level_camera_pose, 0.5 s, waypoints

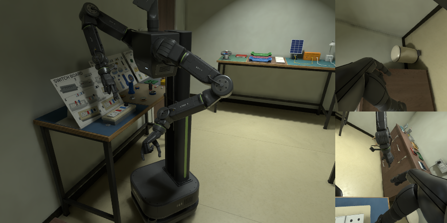R -298 392 1117, 0 100 0, 54 0 -84, 81, tips 13 -11 103, 20 88 105, 5 90 105, -9 33 56, -19 34 49. L -78 595 842, 16 86 -48, 95 0 32, 43, tips 12 -1 104, 13 -77 105, 6 -37 62, -8 -34 55, -18 -33 50. Base. Camera 567, 0 40 92, 100 1 0
R425598529500600500554500416081t500500500i500500500m500500500r500500500l500500500 L480649461516586452595500532043t500500500i500500500m500500500r500500500l500500500 B500500500

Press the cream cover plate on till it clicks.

done
